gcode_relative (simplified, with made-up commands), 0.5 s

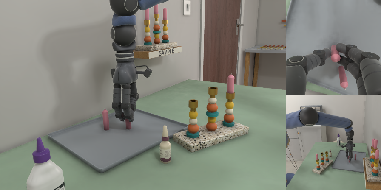R 837 -307 56, -1 0 -100, -6 100 0, 9, tips 0 -16 177, 15 14 179, -15 17 178. Base. Camera 461 391 343, 40 -87 -27, -91 -41 -4

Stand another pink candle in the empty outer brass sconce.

G91 G1 X-0.2 Y0.1 Z9.2 A0.0 B0.0 C0.0 S0.0
M100 (thumb) 0.0 1.2 0.1
M100 (index) 0.0 -1.3 -1.0
M100 (middle) 0.0 -0.8 -0.4
